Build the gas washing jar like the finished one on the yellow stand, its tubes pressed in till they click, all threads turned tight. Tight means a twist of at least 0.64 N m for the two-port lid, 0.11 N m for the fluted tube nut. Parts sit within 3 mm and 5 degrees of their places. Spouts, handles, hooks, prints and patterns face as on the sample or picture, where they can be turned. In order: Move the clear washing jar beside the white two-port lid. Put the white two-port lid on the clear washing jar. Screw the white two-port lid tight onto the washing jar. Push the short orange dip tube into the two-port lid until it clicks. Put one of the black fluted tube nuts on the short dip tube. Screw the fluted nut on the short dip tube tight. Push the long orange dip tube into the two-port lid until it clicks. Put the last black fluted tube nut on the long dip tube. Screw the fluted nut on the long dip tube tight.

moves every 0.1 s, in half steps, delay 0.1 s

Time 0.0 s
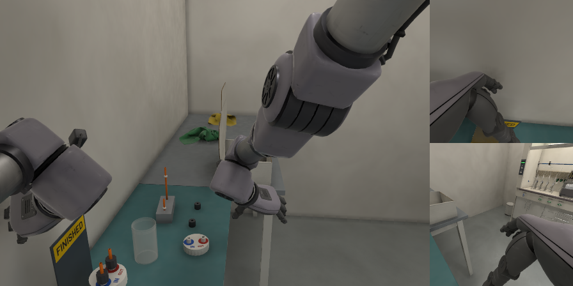C520 R528615435492587549596493529096t515488623i526605624m505606625r484606622l460602603e528519347 L428576376498561579599488512096t515512623i526395624m505394625r484394622l460398603e443529260

hold
R500498504
R499488516506496500500
R495472538514490499500
R490452560522482499500
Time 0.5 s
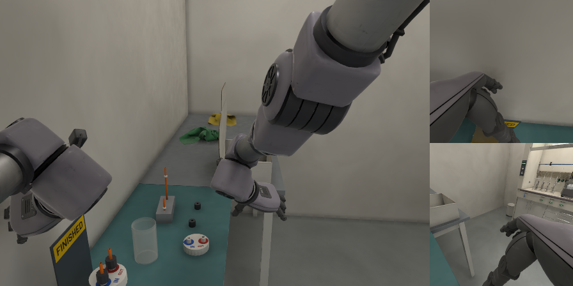C520 R528613437491586551595492530096t515488623i526605624m505606625r484606622l460602603e528519348 L428576376498561579599488512096t515512623i526395624m505394625r484394622l460398603e443529260

R485426585532476497500
R478406599538468497500
R468384607542460496500
R460362610546454492500
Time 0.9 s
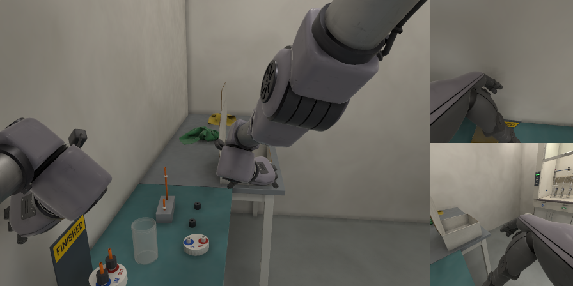C520 R523596456480572566587482546096t515488623i526605624m505606625r484606622l460602603e528518349 L428576376498561579599488512096t515512623i526395624m505394625r484394622l460398603e443529260

R454352598544448488500
R443338588541442484500
R443338570537440481500e496488510
R442342550531438475500e494486512
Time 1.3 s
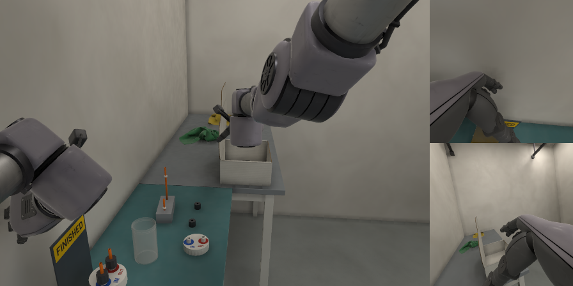C520 R512564476458553573562457566096t515488623i526605624m505606625r484606622l460602603e528516351 L428576375498561579599488512096t515512623i526395624m505394625r484394622l460398603e443529260

R449358530521440467500
R466376511511448462500
R482390499502456456500
R502408490494464452500
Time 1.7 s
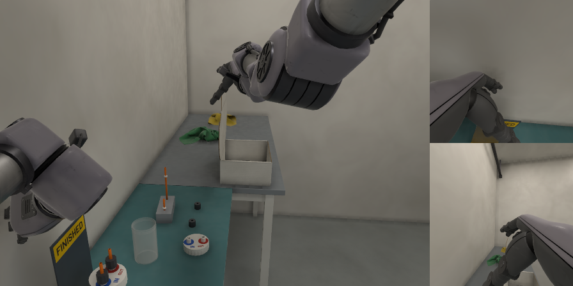C520 R502535481444558559518439577096t515488623i526605624m505606625r484606622l460602603e527512354 L428576376498561579599488512096t515512623i526395624m505394625r484394622l460398603e443529260

R525422483486476450500
R547434478480488453500
R561440472476500455500
R571446467474508459500
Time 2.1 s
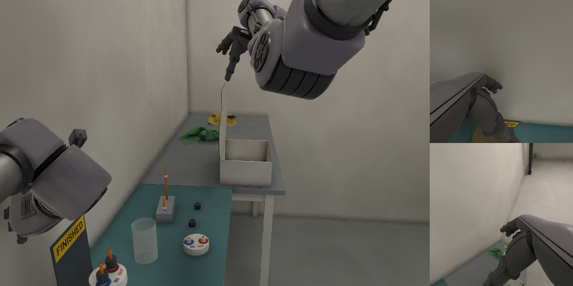C520 R509520477460581544486447584096t515488623i526605624m505606625r484606622l460602603e526509357 L428576376498561579599488512096t515512623i526395624m505394625r484394622l460398603e443529260

R575448465475514465500
R575452463477520471500
R569458461481522477500
R559462462483522483500
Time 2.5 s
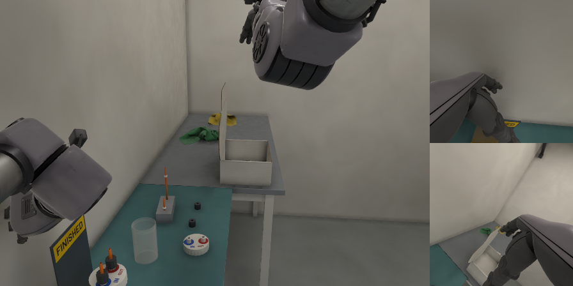C520 R526510469486594532486466593096t515488623i526605624m505606625r484606622l460602603e526506359 L428576376498561579599488512096t515512623i526395624m505394625r484394622l460398603e443529260

R547470468485518487500
R533478475490514490500
R519488485494508494500
R508496494
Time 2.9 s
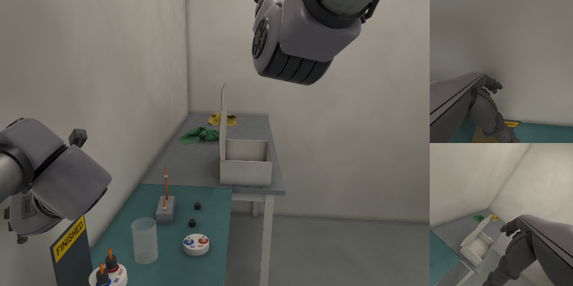C520 R536504462498597525496475597096t515488623i526605624m505606625r484606622l460602603e526505360 L428576376498561579599488512096t515512623i526395624m505394625r484394622l460398603e443529260

hold
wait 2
L500498504502500500500
L503496516506502502500
L507490538514506501500
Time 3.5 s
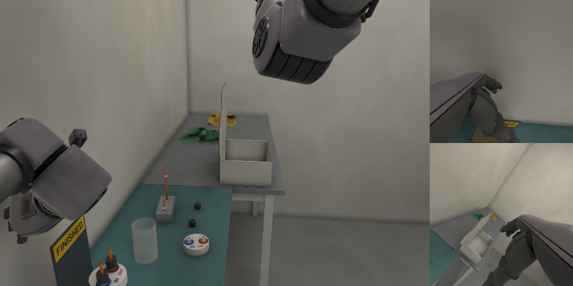C520 R536504462498597524496476597096t515488623i526605624m505606625r484606622l460602603e526505360 L428575376498561579599488512096t515512623i526395624m505394625r484394622l460398603e443529260

L514480559522510503500
L519470579528514505500
L530462595534520505500
L540452611540526504500
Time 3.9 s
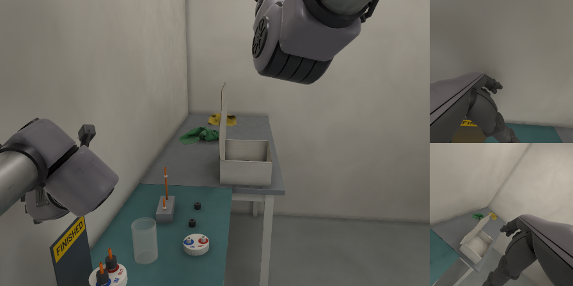C520 R536504462498597524496476597096t515488623i526605624m505606625r484606622l460602603e526505360 L431571388502549587599490503096t515512623i526395624m505394625r484394622l460398603e444533266

L553442618544530504500
L567430628548536504500
L583422631550544502500
L597416624548552502500
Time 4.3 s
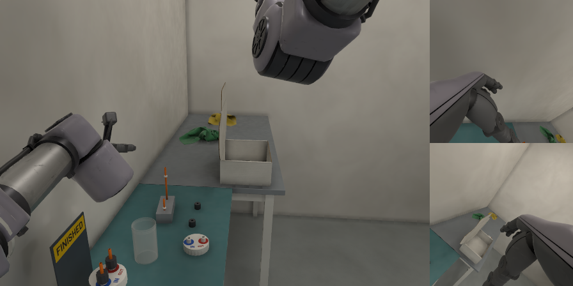C520 R536504462498597524496476597096t515488623i526605624m505606625r484606622l460602603e526505360 L442558413521520596598496480096t515512623i526395624m505394625r484394622l460398603e446538282

L611414618544558504500
L622416605538562507500
L630420591532568507500
L629428575524570509500
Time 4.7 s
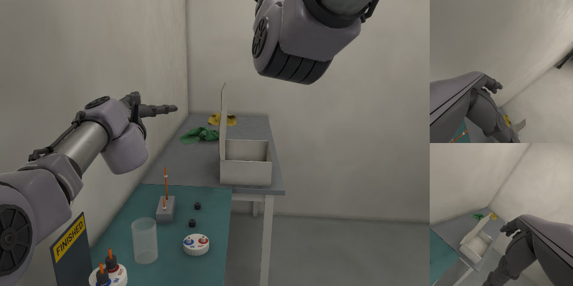C520 R536504462498597524496476597096t515488623i526605624m505606625r484606622l460602603e526505360 L466539438558492581581512443096t515512623i526395624m505394625r484394622l460398603e448540305

L627438563517572513500
L618452548507572518500
L607458536499570520500
L589468525493562522500
